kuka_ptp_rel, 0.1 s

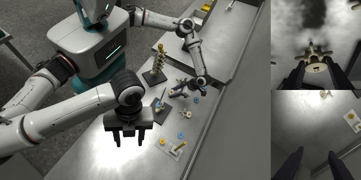R joints 129 48 -102 107 -74 103 -72, 433 -264 365, 15 -20 -97, 78 62 -1, 61. L joints 87 28 -121 65 123 -81 38, 438 220 23, -46 -9 -88, 20 -98 0, 52. Torso joints 342. Base. Camera 495 -337 873, -28 43 -86, 82 58 2

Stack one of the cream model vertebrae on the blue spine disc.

R: PTP_REL {A1 -0.03, A2 -0.07, A3 -0.05, A4 -0.17, A5 -0.02, A6 -0.03, A7 -0.11}
L: PTP_REL {A1 2.52, A2 0.11, A3 -0.44, A4 1.68, A5 1.12, A6 -0.84, A7 0.89}
L: GRIP(46.5)
